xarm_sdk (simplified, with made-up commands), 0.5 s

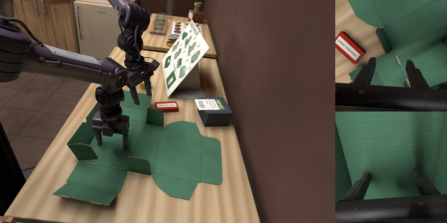R 466 -32 15, 0 0 -100, 100 1 0, 80. L 540 116 132, 24 1 -97, -53 -84 -14, 56. Base. Camera 664 -585 608, -3 80 -60, 99 12 11
right.set_servo_cartesian([465.9, -31.7, 14.8, 179.9, 0.2, 90.4])
right.set_gripper_position(618)
left.set_servo_cartesian([540.4, 115.8, 132.0, -171.8, -11.1, -33.8])
left.set_gripper_position(434)
base.move(0.0, 0.0, 0.0)

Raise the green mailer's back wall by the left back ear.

right.set_servo_cartesian([464.0, -31.9, 3.2, 179.9, 0.2, 90.2])
right.set_gripper_position(619)
left.set_servo_cartesian([606.5, 123.9, 76.4, -179.6, -5.8, -4.1])
left.set_gripper_position(338)
base.move(0.1, 0.1, 0.0)
